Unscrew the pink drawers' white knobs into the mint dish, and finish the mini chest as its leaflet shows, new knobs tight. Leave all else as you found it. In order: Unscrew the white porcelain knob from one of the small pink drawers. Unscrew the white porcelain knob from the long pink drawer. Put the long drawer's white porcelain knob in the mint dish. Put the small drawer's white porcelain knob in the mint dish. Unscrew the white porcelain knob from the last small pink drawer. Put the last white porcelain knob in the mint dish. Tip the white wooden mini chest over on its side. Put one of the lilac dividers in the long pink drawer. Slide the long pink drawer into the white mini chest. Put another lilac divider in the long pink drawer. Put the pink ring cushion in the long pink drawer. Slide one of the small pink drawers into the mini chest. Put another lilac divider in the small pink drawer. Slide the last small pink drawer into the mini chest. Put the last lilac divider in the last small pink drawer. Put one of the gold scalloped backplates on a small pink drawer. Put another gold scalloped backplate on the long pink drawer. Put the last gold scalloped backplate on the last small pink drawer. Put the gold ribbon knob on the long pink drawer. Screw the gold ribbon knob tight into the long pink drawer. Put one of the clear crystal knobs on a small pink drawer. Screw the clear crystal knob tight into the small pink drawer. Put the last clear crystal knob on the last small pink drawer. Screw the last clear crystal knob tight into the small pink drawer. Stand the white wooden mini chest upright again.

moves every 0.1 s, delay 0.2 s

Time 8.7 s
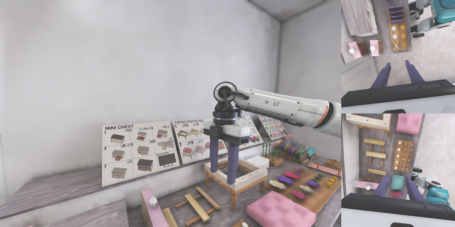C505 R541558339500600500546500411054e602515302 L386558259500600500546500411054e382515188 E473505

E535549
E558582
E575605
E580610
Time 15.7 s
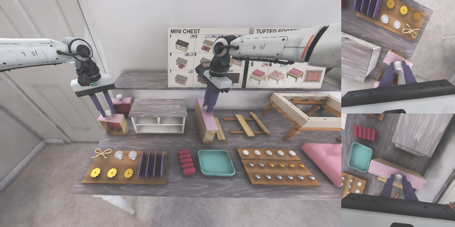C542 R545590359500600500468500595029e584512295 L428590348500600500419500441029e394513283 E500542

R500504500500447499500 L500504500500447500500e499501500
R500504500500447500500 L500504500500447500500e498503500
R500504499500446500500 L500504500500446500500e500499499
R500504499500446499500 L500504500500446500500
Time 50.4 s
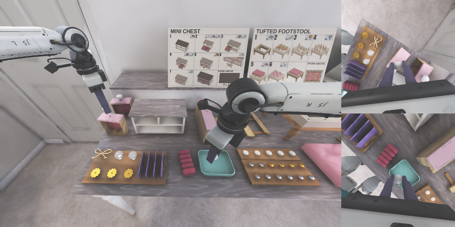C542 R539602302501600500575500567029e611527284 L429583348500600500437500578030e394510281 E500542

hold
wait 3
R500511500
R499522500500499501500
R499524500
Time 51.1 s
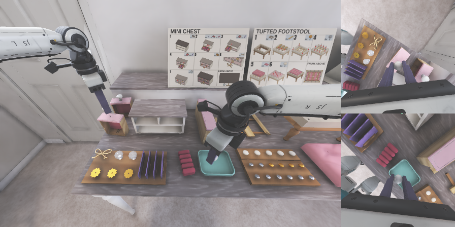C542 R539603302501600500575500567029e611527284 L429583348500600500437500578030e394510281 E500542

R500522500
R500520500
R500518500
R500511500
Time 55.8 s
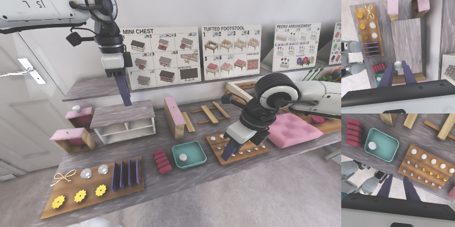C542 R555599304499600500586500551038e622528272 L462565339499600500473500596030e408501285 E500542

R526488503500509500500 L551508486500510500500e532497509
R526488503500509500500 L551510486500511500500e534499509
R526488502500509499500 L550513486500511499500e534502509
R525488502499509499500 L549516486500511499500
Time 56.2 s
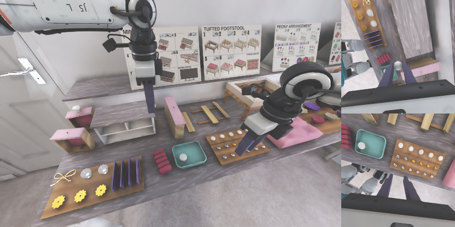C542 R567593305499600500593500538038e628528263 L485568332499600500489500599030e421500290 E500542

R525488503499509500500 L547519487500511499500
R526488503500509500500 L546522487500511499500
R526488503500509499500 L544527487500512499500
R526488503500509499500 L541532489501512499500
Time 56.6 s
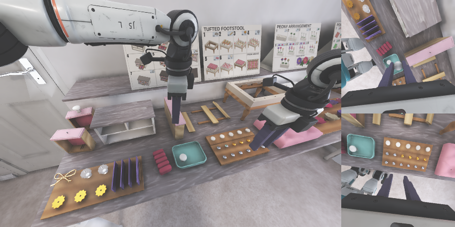C542 R578588306499600500597501524038e632529256 L507576326500600500507500600030e437502294 E500542

R526488502500509500500 L533538491501513500500
R526488502500509500500 L526541493500513500500
R525488503500509499500 L517537495500511499500
R525488503500509499500 L509530498500508499500
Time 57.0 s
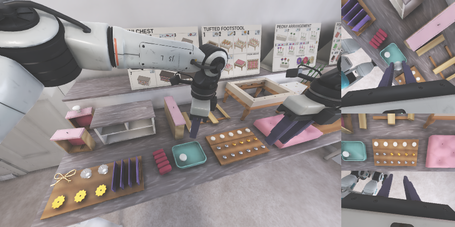C542 R590582307499600500599501510038e634530249 L523592321499600500526500597030e453510297 E500542

R525488502500509500500 L504517499500504499500
R524489502500508500500
R522490502500507499500 L500500500
R519491502500507499500
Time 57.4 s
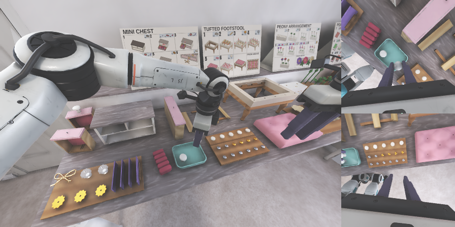C542 R601577309499600500600501497038e635531245 L527602320500600500535500593030e458518298 E500542

R516493502500506499500
R513494501500505500500e500496497
R507497501
hold
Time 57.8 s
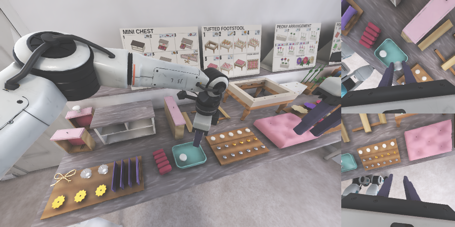C542 R609573309500600500599500487038e636531244 L527602320500600500535500594030e457518298 E500542

R500500500500500499500
hold
L499501500500502500500
L499509500501508501500
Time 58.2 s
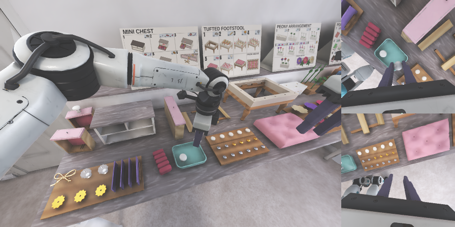C542 R610572310500600500599500485038e636530243 L527602320500600500535500594030e457518298 E500542

L498518500501513501500
L499522500500512500500
L499523501500508500500
L499523501
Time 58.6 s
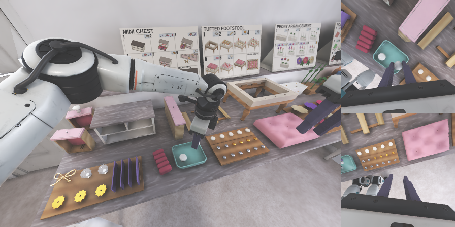C542 R610572310500600500599500485038e636530243 L527608320499600500548500588030e458520299 E500542

L500521500
L500513500
hold
hold
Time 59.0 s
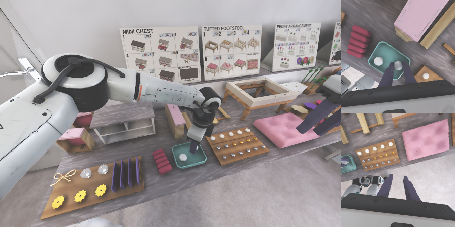C542 R610572310500600500599500485038e636530243 L526617320499600500552500586030e459526300 E500542

hold
L500499500500500500510
L500500500500500500508
hold
L500500500
hold
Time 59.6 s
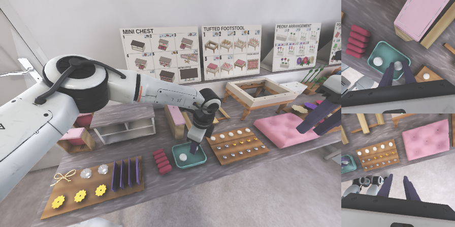C542 R610572310500600500599500485038e636530243 L527617320499600501552500586035e459526300 E500542

hold
hold
hold
L500486500
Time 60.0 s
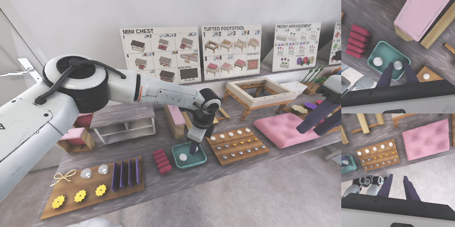C542 R610572310500600500599500485038e636530243 L527617320499600501552500586038e459526300 E500542

L499470500500502500500
L496460501500512500500
L490456502499523500516
L481456505499532500500
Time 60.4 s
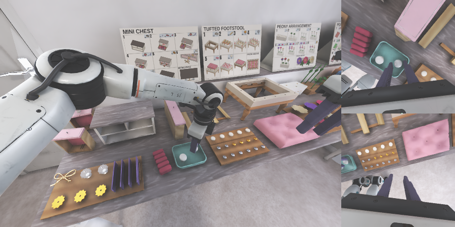C542 R610572310500600500599500485038e636530243 L527611321499600501553500585038e458522299 E500542

L472459508500537500500
L465464510500537500500
L460469511500536501500
L456475512499533501500
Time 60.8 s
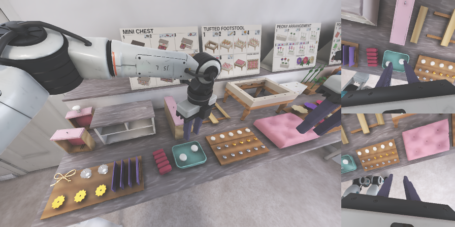C542 R610572310500600500599500485038e636530243 L518591323500600501585499553050e448514299 E500542

L454479512499530501500
L452482513500529501500
L451485513500528501500
L451487513499526500500
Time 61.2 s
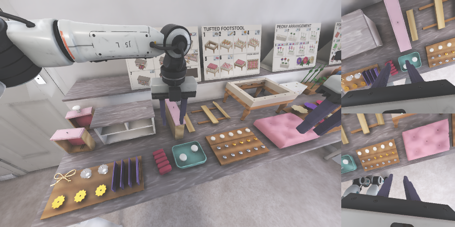C542 R610572310500600500599500485038e636530243 L499579328500600500600500504054e430511297 E500542

L451488514499526500500
L451490514500526501500
L450491513500525501500
L450492513500524501500e473502487
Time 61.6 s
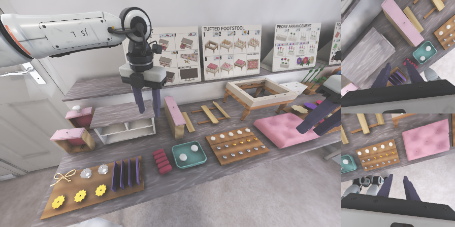C542 R610572310500600500599500485038e636530243 L477573334501600500593500463054e414512294 E500542

L450494514500524501500e476502487
L450495514500525501500
L450495514500525501500
L449496514500525501500
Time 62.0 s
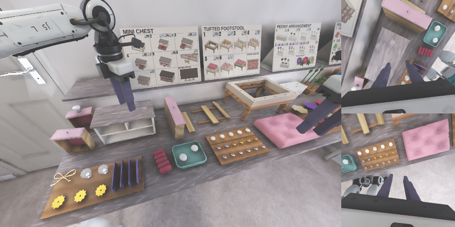C542 R610572310500600500599500485038e636530243 L455569340500600501573500431054e401514288 E500542

L449497514500526500500
L449499514500527500500
L450500514500527501500
L450500514500529501500
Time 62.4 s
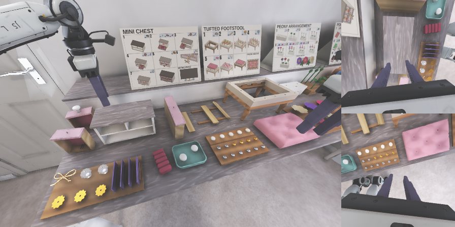C542 R610572310500600500599500485038e636530243 L432568346500600500541500409054e393517283 E500542

L450501514500532501500
L450504514501535501500
L451506514501538501500
L457507512500541501500
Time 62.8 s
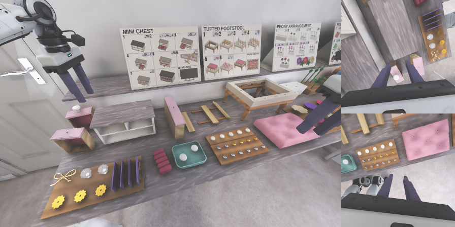C542 R610572310500600500599500485038e636530243 L409568352500600500497500400054e390519282 E500542

L466508510500542501500
L477509507501537501500
L487508505501528502500
L494504503501516502500
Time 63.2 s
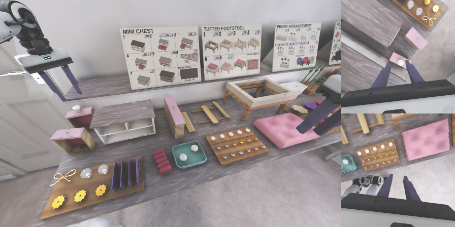C542 R610572310500600500599500485038e636530243 L390571357501600500440500420054e392521284 E500542

hold
hold
L500500500500500500500
hold
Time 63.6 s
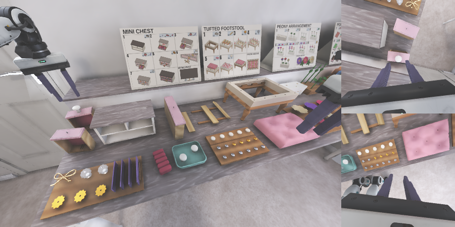C542 R610572310500600500599500485038e636530243 L386573358500600501420500439054e392522284 E500542

hold
hold
L501511499
L501522498
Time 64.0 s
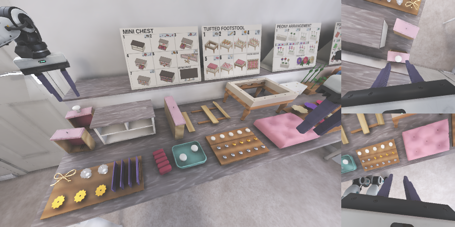C542 R610572310500600500599500485038e636530243 L386573358500600501420500439054e392522284 E500542

L500527497e490507494
L500526498e492508495
L500523499
L500520499
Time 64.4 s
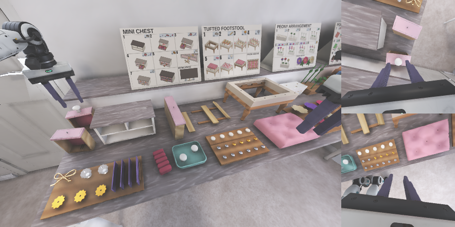C542 R610572310500600500599500485038e636530243 L387582357499600500420500439054e389525282 E500542

L500511500
L500503500
hold
hold
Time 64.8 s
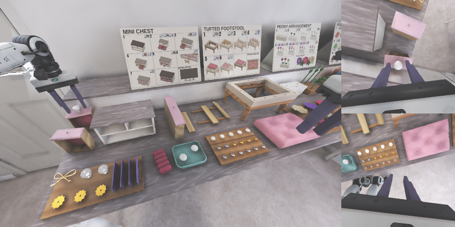C542 R610572310500600500599500485038e636530243 L387589357499600501420500439054e387529281 E500542

L500500500500500500460
L500500500500500500460
L500500500500500500460
hold
L500500500500500500465
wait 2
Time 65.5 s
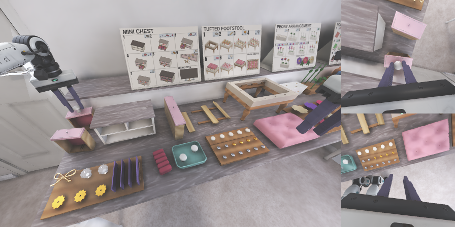C542 R610572310500600500599500485038e636530243 L387589357499600501420500439029e387529281 E500542

hold
L500502500
L500504500500496500500
L500504500500477500500
L500504500500457499500
L500505500500448499500
L500505500500446499500
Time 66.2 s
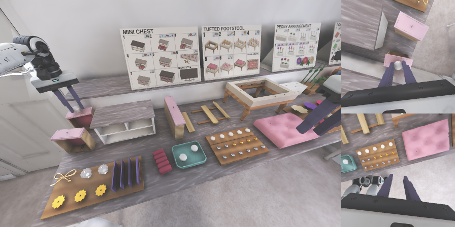C542 R610572310500600500599500485038e636530244 L387589357499600501430500428029e387529281 E500542

L500505500500446499500
L500505501500446499500
L500505501500446499500
L500505500501446500500e498497499
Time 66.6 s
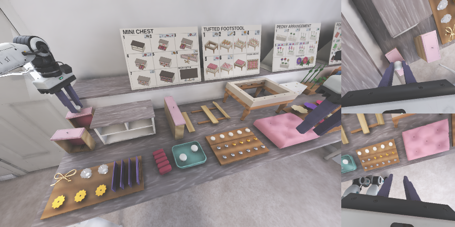C542 R610572310500600500599500485038e636530244 L386589357499600500504500400029e387529282 E500542

L500505500501446500500
L500505501501446499500
L500505501500446500500
L500505501500446500500
